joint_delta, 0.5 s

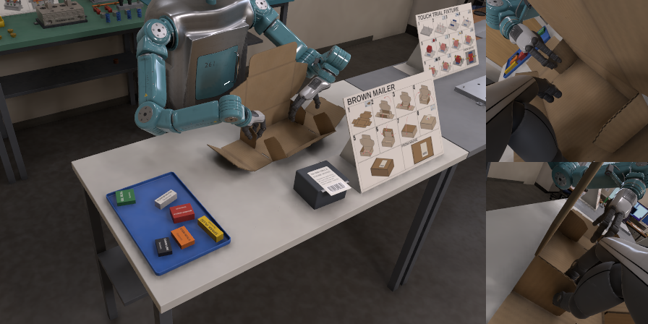R joints 55 31 -33 95 90 -88 -41, 485 -119 50, -15 18 -97, 7 98 17, 0, tips 15 39 124, 21 51 125, 2 52 125. L joints 63 21 -32 89 77 -100 -43, 520 106 75, -4 1 -100, 2 100 1, 96, tips 15 22 117, 21 -118 116, 4 -121 115. Torso joints 218. Base. Camera 1387 -1044 905, -57 56 -60, 67 74 6

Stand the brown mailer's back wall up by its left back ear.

R495501498501497502499500t501517494i500493498m503488493 L524479575373579516482500t500505497i500497498m500500501 B500500500
